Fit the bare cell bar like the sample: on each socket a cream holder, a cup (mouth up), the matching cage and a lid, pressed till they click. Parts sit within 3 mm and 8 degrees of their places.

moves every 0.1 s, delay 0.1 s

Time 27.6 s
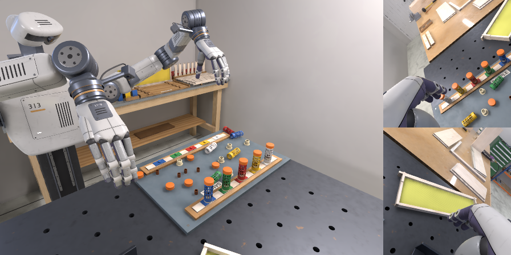C526 R459566348500600500565500424096t515488623i521606624m504606625r487607622l472604602e363535348 L512545456500600500435500576096t515512623i521394624m504394625r487393622l472396602e465539539

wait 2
Li501500500r500511501l500502501
Li502500500m501500500r500542494l502524507
Li502500500m502500500r502563467l506554496
Lr503550448l507560468
Ll505537455
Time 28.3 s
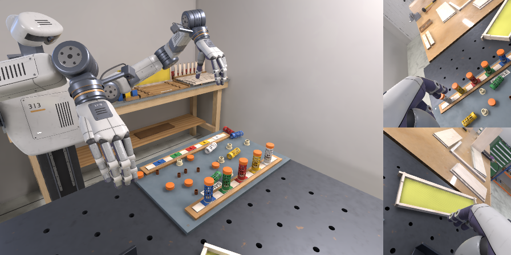C526 R459566348500600500565500424096t515488623i521606624m504606625r487607622l472604602e363535348 L512545456500600500435500576096t515512623i523395624m505394625r489451601l476439605e465539539

Ll501510466
Ll500500486
Lr500499495l500499494
R500499500 L500499500
R500495500e500495500 L500495500r500500498e500495500
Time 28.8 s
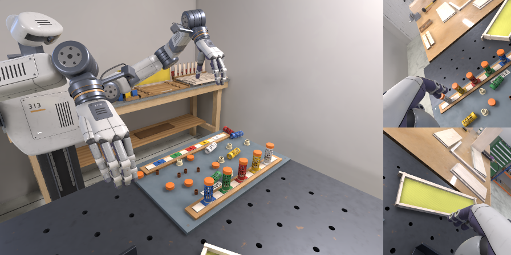C526 R459566348500600500565500424096t515488623i521606624m504606625r487607622l472604602e363535348 L512545456500600500435500576096t515512623i523394624m506394625r490460568l478461561e465539539

R500490500e500489500 L500490500r500500499e500490500
R500484500e500484500 L500484500e500484500
R500480500e500481500 L500480500e500481500
R500475500e500477501 L500476500e499476500
R500473500e500476501 L500474500e499474499
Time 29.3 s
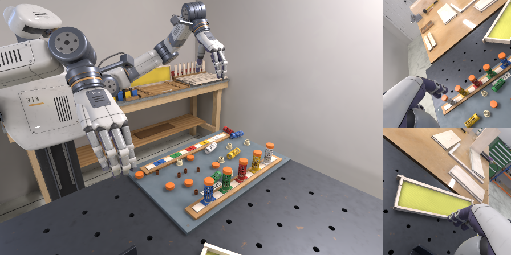C526 R459559348500600500565500424096t515488623i521606624m504606625r487607622l472604602e363529348 L512538456500600500435500576096t515512623i523394624m506394625r490460566l479461560e465532539

R500474500e500476501 L500474500e499475499
R500477500e500478500 L500477500e500477500
R500479500e500478500 L500478500e500478500
R500479500e500478500 L500478500e500478500
R500480500e500479500 L500480500e500480500
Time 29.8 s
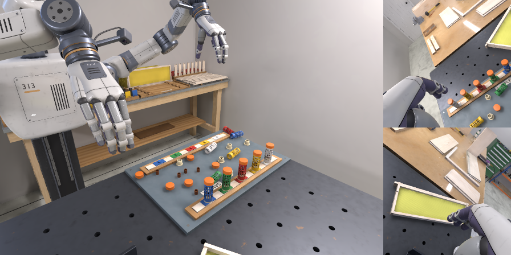C526 R459546348500600500565500424096t515488623i521606624m504606625r487607622l472604602e363517349 L512525456500600500435500576096t515512623i523394624m506394625r490460566l479461560e465520538

R500480500e500480500 L500480500e500480500
R500481500e500481500 L500481500e500481500
R500480500e500480500 L500480500e500480500
R500480500e500480499 L500481500e500481500
R500479500e500479500 L500479500e500479500
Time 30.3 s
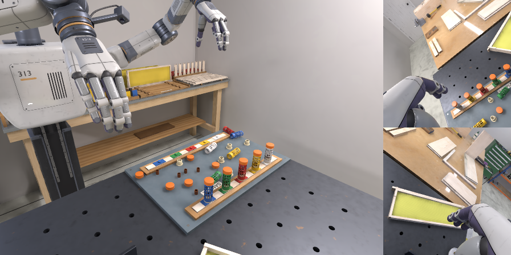C526 R459536348500600500565500424096t515488623i521606624m504606625r487607622l472604602e363507349 L512515456500600500435500576096t515512623i523394624m506394625r490460566l479461560e465509538

R500479500e500479500 L500479500e500479500
R500479500e500479500 L500478500e500479500
R500478500e500479500 L500479500e500479500
R500480500e500479500 L500480500e500480500
R500480500e500480500 L500480500e500480500
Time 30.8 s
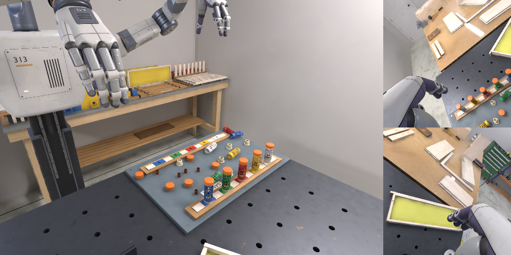C526 R459525348500600500565500424096t515488623i521606624m504606625r487607622l472604602e363496349 L512504456500600500435500576096t515512623i523394624m506394625r490460566l479461560e465499538

R500481500e500481500 L500481500e500480500
R500481500e500481499 L500481500e500480500
R500480500e500480500 L500480500e500480500
R500480500e500479500 L500479500e500480500
R500479500e500479500 L500479500e500479500
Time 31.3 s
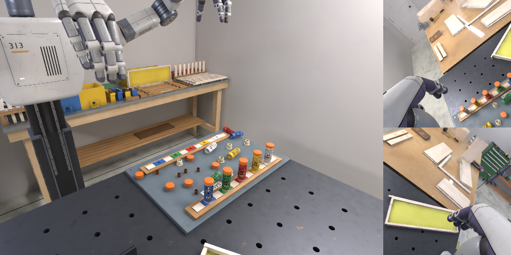C526 R459515348500600500565500424096t515488623i521606624m504606625r487607622l472604602e363486349 L512494456500600500435500576096t515512623i523394624m506394625r490460566l479461560e465488538

R500481501e500480499 L500482500e501481501
R500485500e499482498 L500486500e502485502
R500491500e500487499 L500491500
hold
hold
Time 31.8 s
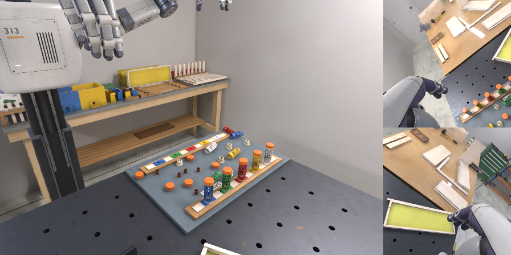C526 R458507348500600500565500424096t515488623i521606624m504606625r487607622l472604602e363476348 L512487456500600500435500576096t515512623i523394624m506394625r490460566l479461560e465480539

hold
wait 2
B500501500
B500510500
B500525500
B500540500
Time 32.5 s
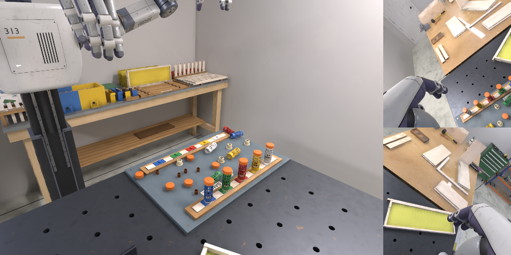C526 R459507348500600500565500424096t515488623i521606624m504606625r487607622l472604602e363476349 L513486457500600500435500576096t515512623i523394624m506394625r490460566l479461560e466480540

B499548500
B499549501
B500540501
L497498498 B500523500
hold
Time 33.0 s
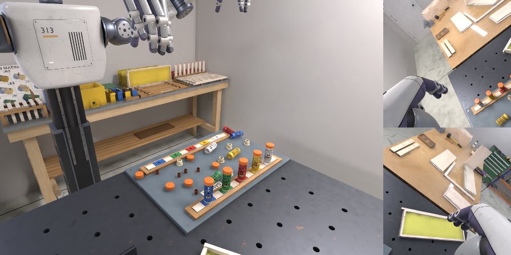C526 R478507366499600499565500424096t515488623i521606624m504606625r487607622l472604602e381476364 L532488474499600500435500576096t515512623i523394624m506394625r490460566l479461560e483480554

hold
hold
hold
hold
hold
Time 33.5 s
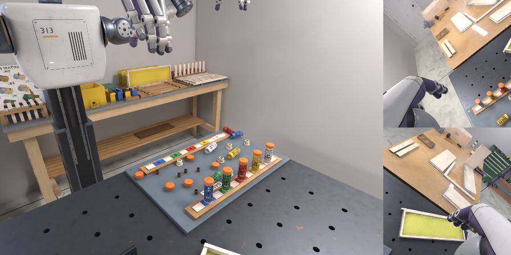C526 R476507363500600500565500424096t515488623i521606624m504606625r487607622l472604602e381476365 L530486472501600501435500576096t515512623i523394624m506394625r490460566l479461560e484479555

hold
hold
hold
hold
hold
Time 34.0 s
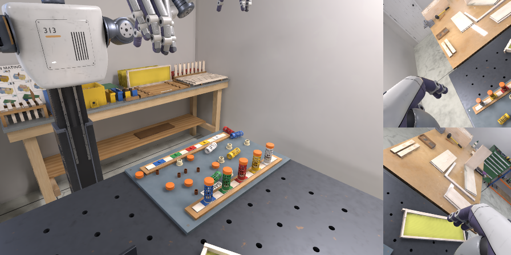C526 R477507364500600500565500424096t515488623i521606624m504606625r487607622l472604602e381476365 L531486473500600500435500576096t515512623i523394624m506394625r490460566l479461560e484480555

L504503503
L507507503499499500500
L512512504499497500500
L518518506499495499500
L524526509499494499500e510531501
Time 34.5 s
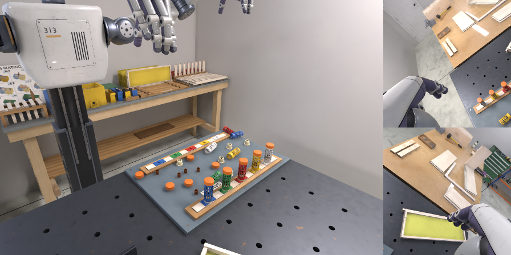C526 R478507365500600500565500424096t515488623i521606624m504606625r487607622l472604602e382476365 L534489474500600499433501575096t515512623i523394624m506394625r490460566l479461560e485482556

L529534511498493499500
L533542511498491500500
L534548510498490500500
L533556509499490500500
L529560507499490499500
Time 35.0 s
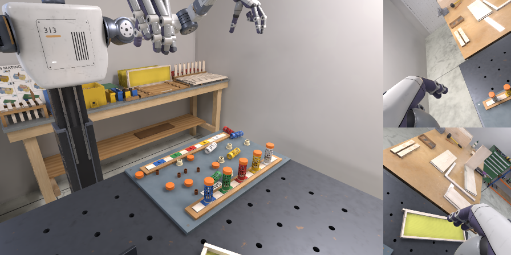C526 R478507365500600500565500424096t515488623i521606624m504606625r487607622l472604602e381476365 L549507479501600496424503565096t515512623i523394624m506394625r490460566l479461560e490501556

L526564504500489499500
L522567501500489500500e499560485
L517567499501490500500e496558482
L512567495501491501500e493558479
L507563492501491501500e490552478
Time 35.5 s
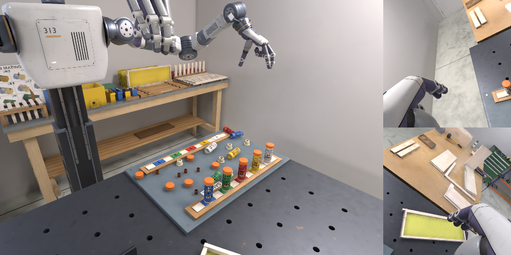C526 R478507365500600500565500424096t515488623i521606624m504606625r487607622l472604602e381476365 L561540482501600496413503550096t515512623i523394624m506394625r490460566l479461560e491532549

L502559489502492500500e488549476
L498553487502493500500e486544477
L495547487502494500500e486537478
L495538488502495500500e487530480
L494530490502496500500e489524483
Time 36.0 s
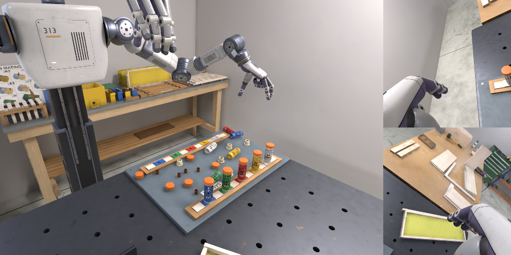C526 R478507365500600500565500424096t515488623i521606624m504606625r487607622l472604602e381476365 L562569476500600498407501537096t515512623i523394624m506394625r490460566l479461560e485556538

L495522492e491517487
L496515495501499500500e494511492
L498507498
hold
hold
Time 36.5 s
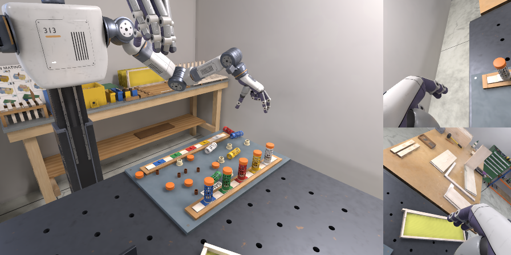C526 R478507365500600500565500424096t515488623i521606624m504606625r487607622l472604602e382476365 L560580473500600500406500534096t515512623i523394624m506394625r490460566l479461560e481564532

hold
L500504500t500495501i500507501m500506500
L500508500t500488501i500515501m500512500
L500513500t500487501i501514501m500512500
L501515500t500487500i501511500m500512500
L500519499t500488500i500511500m500512500
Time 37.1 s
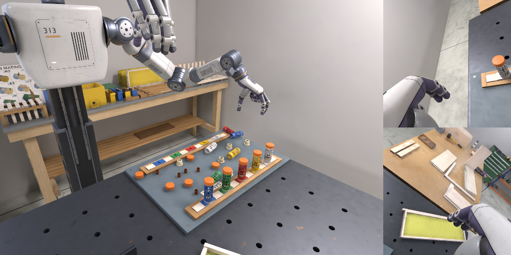C526 R478507365500600500565500424096t515488623i521606624m504606625r487607622l472604602e381476365 L560583473500600500406500534080t515501624i523408626m506405625r490460566l479461560e480565532

L500522499500499500500t500487500i500511500m500512500
L500524500t500488500i500511500m500512500
L500524500t500489500i500505500m500511500
L500523500t500497500i500506500m500505500
L500522500499500501500t500498500m500504500
